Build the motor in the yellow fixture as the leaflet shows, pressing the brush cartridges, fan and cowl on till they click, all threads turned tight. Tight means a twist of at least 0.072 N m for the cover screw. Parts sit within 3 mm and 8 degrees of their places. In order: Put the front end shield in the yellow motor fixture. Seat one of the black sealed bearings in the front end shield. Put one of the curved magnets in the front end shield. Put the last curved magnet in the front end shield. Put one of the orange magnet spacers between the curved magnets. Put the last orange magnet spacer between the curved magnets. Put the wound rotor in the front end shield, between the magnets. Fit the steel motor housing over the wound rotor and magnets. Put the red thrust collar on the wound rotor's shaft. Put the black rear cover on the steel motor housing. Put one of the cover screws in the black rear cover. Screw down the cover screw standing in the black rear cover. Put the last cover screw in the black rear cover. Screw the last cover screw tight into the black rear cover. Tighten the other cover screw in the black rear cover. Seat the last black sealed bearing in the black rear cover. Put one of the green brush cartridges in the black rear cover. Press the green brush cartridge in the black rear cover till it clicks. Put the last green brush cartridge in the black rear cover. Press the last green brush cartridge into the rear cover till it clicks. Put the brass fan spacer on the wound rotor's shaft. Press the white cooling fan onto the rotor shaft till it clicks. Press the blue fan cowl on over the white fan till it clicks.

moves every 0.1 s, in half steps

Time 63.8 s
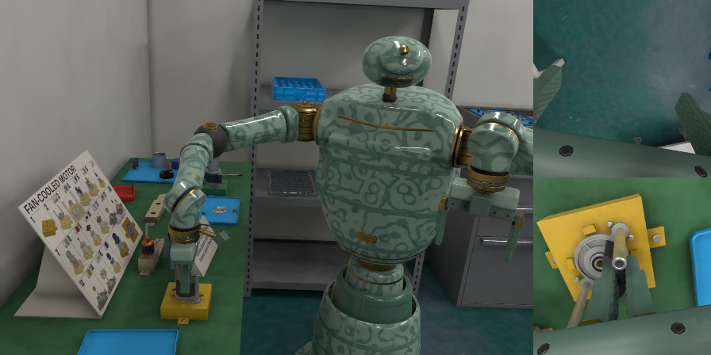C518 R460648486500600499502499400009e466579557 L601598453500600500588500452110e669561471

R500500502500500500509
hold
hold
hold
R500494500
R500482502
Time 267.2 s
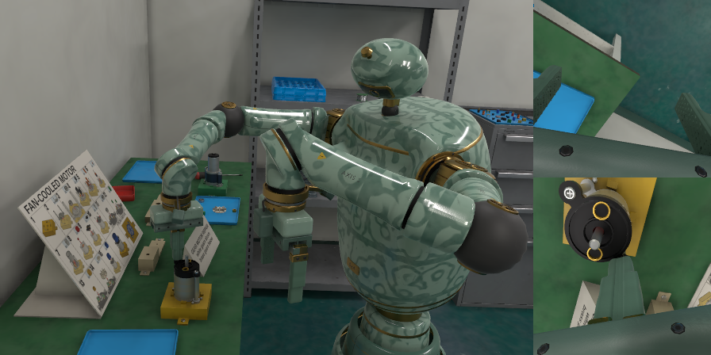C518 R453635498500600500406500466000e475567566 L510598420499600500535500406110e573561389

R500516502500616500500e498528502
R502516502500618500500e498528502
R502516500500616500500
R502516500500616498500
R502516500500616498500
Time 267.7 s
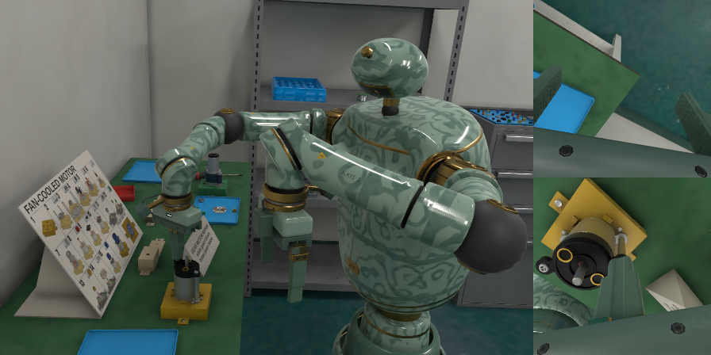C518 R453635499500600500424500564000e475571567 L510598420499600500535500406110e573560389

R502516500500616500500
R502516500500616500500
R502516500500616500500
R502516500500616500500
R502516500500616500500
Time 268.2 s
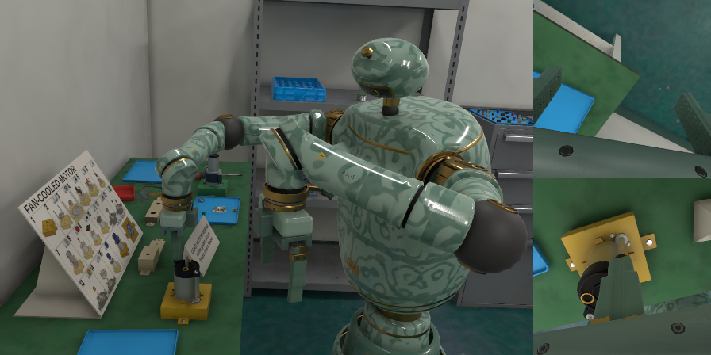C518 R453635499499600500516500599000e475575567 L510598420499600500535500406110e573560389

R502516500500618498500
R502516500498618498500
R500516500500616500500
R500516498500616500500
R500516498500618500500
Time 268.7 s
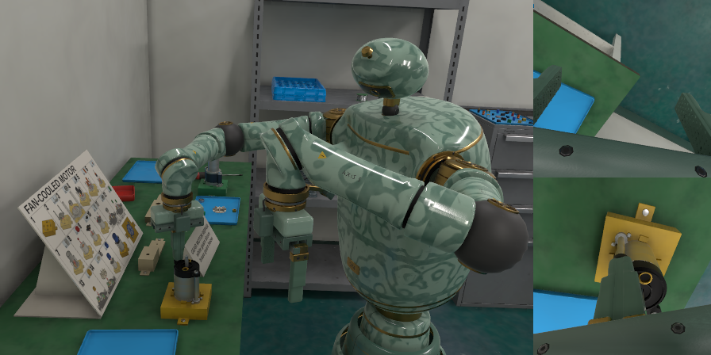C518 R454635499500600500594500535000e476580567 L510598420499600500535500406110e573560389

R498516498500614500500e506538499
R498516498500604500500
R498516500500588500500
R498516500500554500500
R498516500500522500500
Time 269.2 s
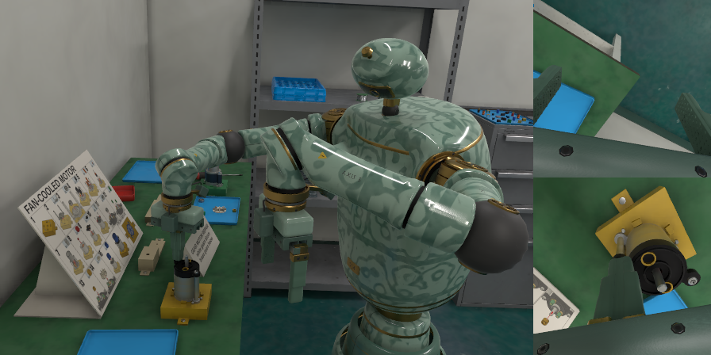C518 R454635498500600500594500467000e476586567 L510598419499600500535500406110e573560389

hold
hold
R498504500500496500500
R498492500500486500510
R496490501500452500507
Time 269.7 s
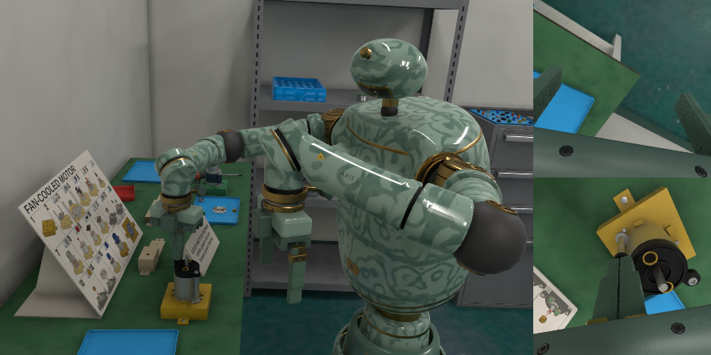C518 R453634498500600500595500469000e476585567 L509598419499600500535500406110e573560389

R498490502500414500509
R498496502500394500500
R498498502500390500504
R498500502500388500500
R498500502500390500500
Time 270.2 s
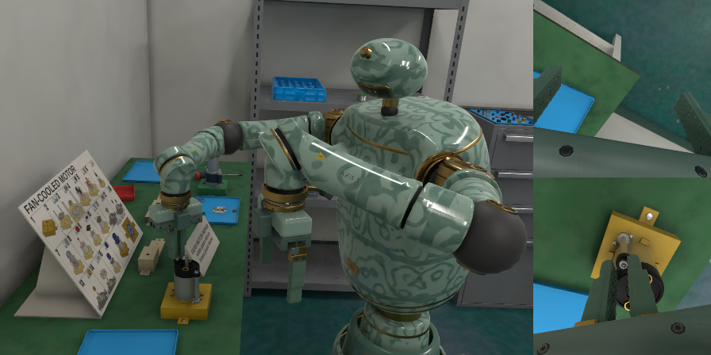C518 R453634499500600500576500565012e475579567 L510598419499600500535500406110e573560389

R498498500500400500500
R498498500500418500500
R500498500500450500500
R500500502500480500503
hold
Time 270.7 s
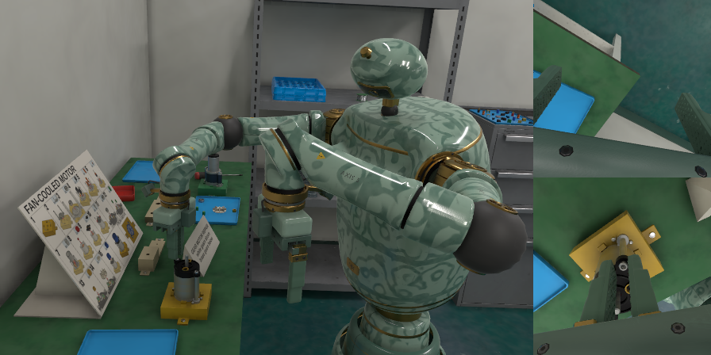C518 R452633499500600500535500594015e475576567 L510598419499600500535500406110e573560389

hold
hold
hold
R500504502500502500500
R500510502
R500512500
